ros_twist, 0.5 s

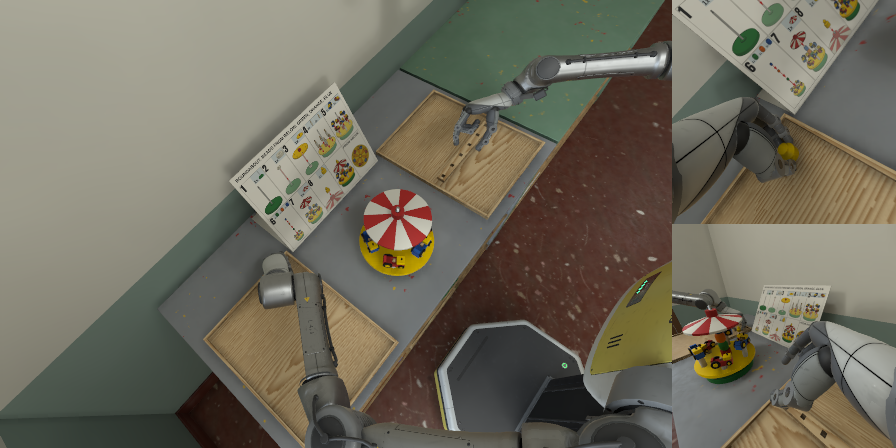R 569 -309 174, -15 64 -75, 89 42 17, 29, tips 13 20 134, 17 81 136, 7 47 80, -11 43 71. L 764 272 24, 0 0 -100, -90 43 0, 24, tips 15 -28 134, 26 -67 136, 7 -69 135, -10 -43 71. Base. Camera 340 355 1013, 38 -27 -89, -75 -65 -13

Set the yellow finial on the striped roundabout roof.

right_twist: {linear: {x: 0.000, y: 0.000, z: 0.000}, angular: {x: 0.00, y: 0.00, z: 0.00}}
right_gripper: {position: 0.028}
right_thumb: {thumb_x: 0.000, thumb_y: 0.000, thumb_z: 0.000}
right_index: {index_x: 0.000, index_y: 0.000, index_z: 0.000}
right_middle: {middle_x: 0.000, middle_y: 0.000, middle_z: 0.000}
right_ring: {ring_x: 0.000, ring_y: 0.000, ring_z: 0.000}
left_twist: {linear: {x: -0.001, y: -0.002, z: 0.037}, angular: {x: 0.00, y: 0.00, z: 0.00}}
left_gripper: {position: 0.007}
left_thumb: {thumb_x: 0.000, thumb_y: -0.009, thumb_z: -0.001}
left_index: {index_x: -0.001, index_y: 0.003, index_z: -0.001}
left_middle: {middle_x: 0.000, middle_y: 0.008, middle_z: -0.001}
left_ring: {ring_x: 0.000, ring_y: 0.000, ring_z: 0.000}
cmd_vel: {linear: {x: 0.000, y: 0.000}, angular: {z: 0.000}}
